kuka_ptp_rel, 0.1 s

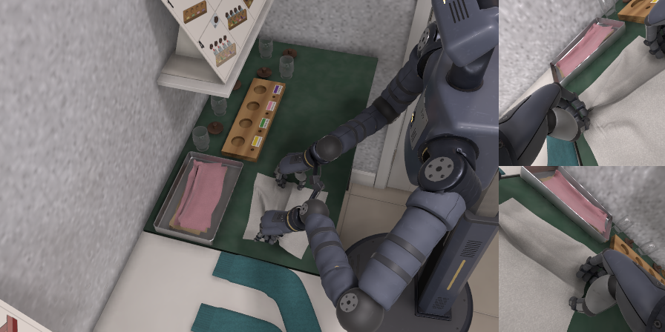R joints 16 12 -53 110 -13 -90 59, 437 -22 15, 1 0 -100, 100 -10 1, 36, tips 14 17 125, 21 67 126, 4 68 125, -13 68 122, -28 71 109. L joints 54 57 -90 123 19 -60 72, 452 180 49, 4 0 -100, -98 21 -3, 0, tips 17 -41 122, 21 -57 123, 4 -47 126, -12 -47 121, -27 -89 109. Torso joints 757. Base. Camera 320 950 1372, 15 -60 -79, -98 -18 -5

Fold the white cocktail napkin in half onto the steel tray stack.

R: GRIP(17.2)
R: SET_index({index_x 0.0, index_y -1.8, index_z 0.0})
R: SET_middle({middle_x 0.0, middle_y -1.5, middle_z 0.0})
R: SET_ring({ring_x 0.0, ring_y -2.0, ring_z 0.0})
R: SET_little({little_x 0.0, little_y -1.5, little_z 0.0})
